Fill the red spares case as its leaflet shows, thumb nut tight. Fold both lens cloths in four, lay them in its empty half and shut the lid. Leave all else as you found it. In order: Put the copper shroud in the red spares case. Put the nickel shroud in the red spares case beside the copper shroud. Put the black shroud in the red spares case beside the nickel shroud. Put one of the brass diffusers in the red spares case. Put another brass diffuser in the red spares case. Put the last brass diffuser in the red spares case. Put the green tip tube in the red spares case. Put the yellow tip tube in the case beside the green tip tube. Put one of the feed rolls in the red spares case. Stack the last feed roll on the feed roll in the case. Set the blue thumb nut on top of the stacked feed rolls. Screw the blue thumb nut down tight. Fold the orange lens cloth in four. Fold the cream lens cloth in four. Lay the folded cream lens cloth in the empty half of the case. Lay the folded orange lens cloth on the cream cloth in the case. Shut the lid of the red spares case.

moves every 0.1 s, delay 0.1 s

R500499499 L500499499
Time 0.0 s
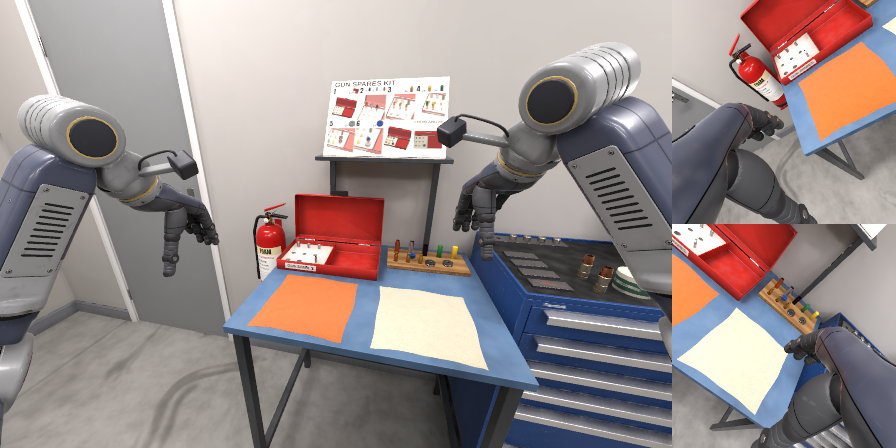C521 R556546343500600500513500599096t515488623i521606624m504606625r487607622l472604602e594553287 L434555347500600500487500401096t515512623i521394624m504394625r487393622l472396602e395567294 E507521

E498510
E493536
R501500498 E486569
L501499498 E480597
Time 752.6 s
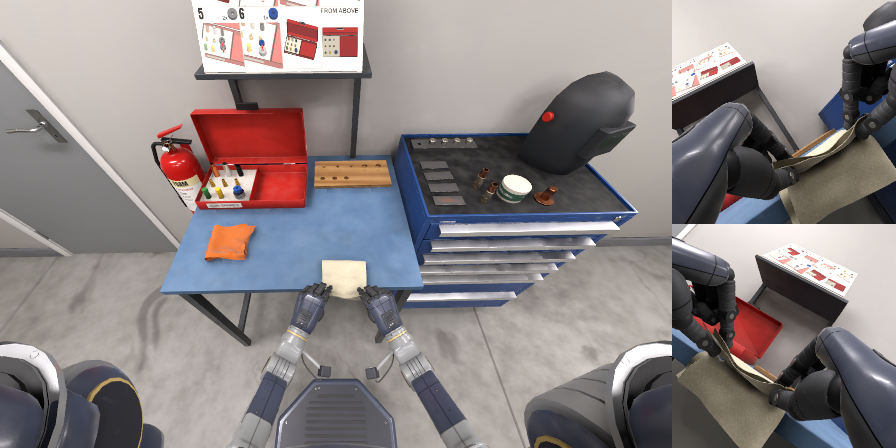C552 R517676318459550576476413544000t515538625i516553626m506544567r490542559l478541554e560628209 L493674318538550578478587455000t515464625i516443626m507456574r490460565l479461558e457627208 E500552

L500498495t500508500i499492499l500500501e508497497
L501498494t500501501i500501500e507497497
L501499494t500505501i500499500e507497497
L501500494t500507500i500495500e507498498
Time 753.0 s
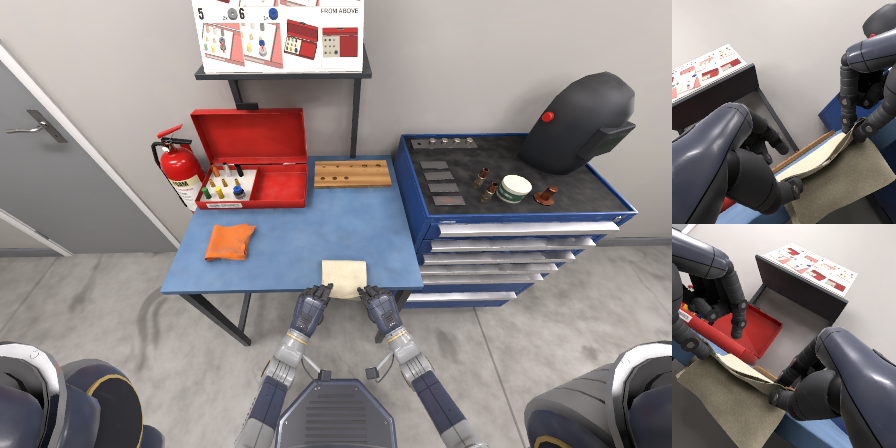C552 R517676318459550577476413544000t515538625i516553626m506544567r490542559l478541554e560628209 L493674316538550578478587455017t515475625i515430626m507456574r490460566l478461559e461625206 E500552

L500501494e507498498
L500503493e507498499
L500503493e507498500
L501503494e507498500
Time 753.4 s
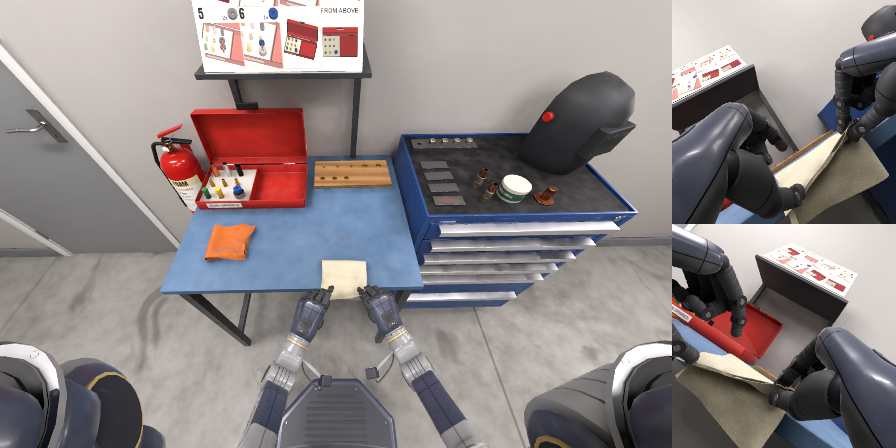C552 R517675318459550577476413544000t515538625i516553626m506544567r490542559l478541554e560628209 L493674313538550578478587455026t515482624i515425625m507456574r490460566l478461559e464624205 E500552

L501503494t500503500i500496500e506498500
L501503496t500510500i500490500e503500502
L500505499e501502504
L500506501
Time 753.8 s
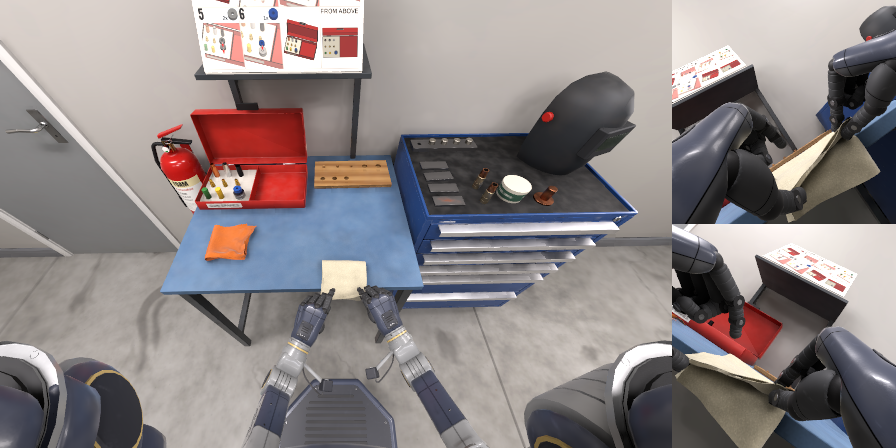C552 R517676318459550577476413544000t515538625i516553626m506544567r490542559l478541554e560628209 L494676312538550578478587455035t515487624i515418626m507456574r490460566l478461559e466623205 E500552

L500505501
L500505501
L500506500e503502506
L500506500e503502506
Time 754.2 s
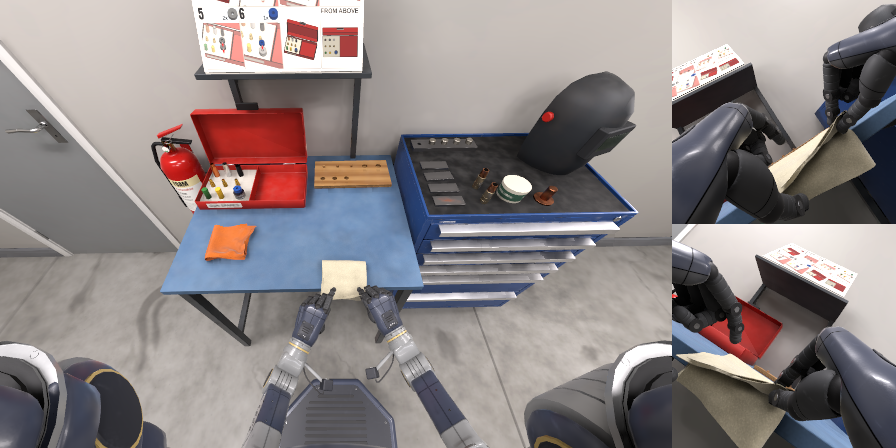C552 R517676318459550577476413544000t515538625i516553626m506544567r490542559l478541554e560628209 L494679312538550578478587455041t515491624i515415625m507456574r490460566l478461559e466625207 E500552

L500506501t500503500i500496500e500503506
L500504504t500509500i500491500
L501503505
L500503506
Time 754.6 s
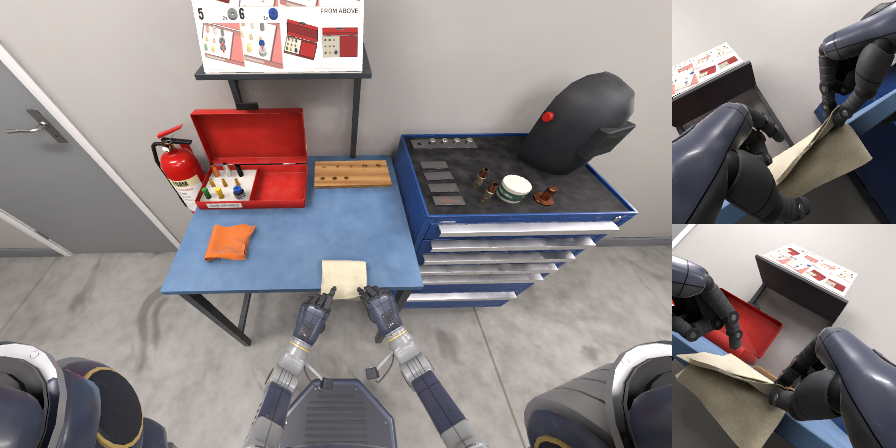C552 R517676318459550577476413544000t515538625i516553626m506544567r490542559l478541554e560628209 L494681313538550578478587455049t515497624i515409626m507456574r490460566l478461559e466626209 E500552

L500503507e502503508
L500502507e504502508
L501502506e504502507
Le502501505
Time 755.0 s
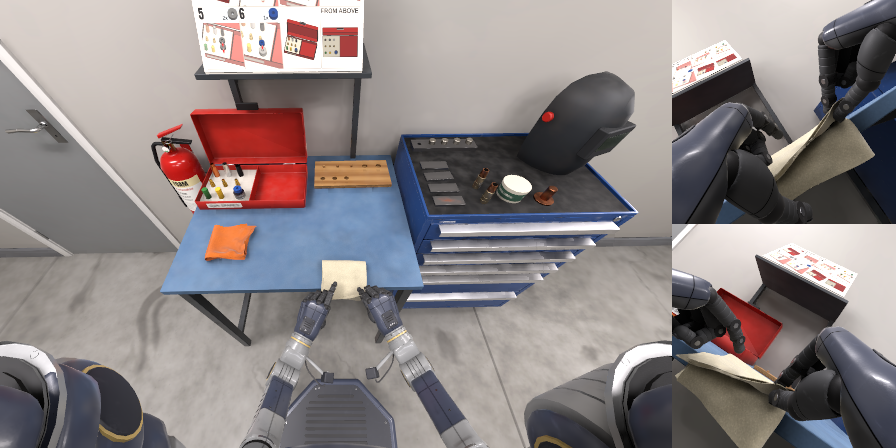C552 R517676318459550577476413544000t515538625i516553626m506544567r490542559l478541554e560628209 L494682317538550578478587455054t515500624i515406625m507456574r490460566l478461559e467627212 E500552

hold
hold
hold
L499500501t500508500i500492500
L499500503
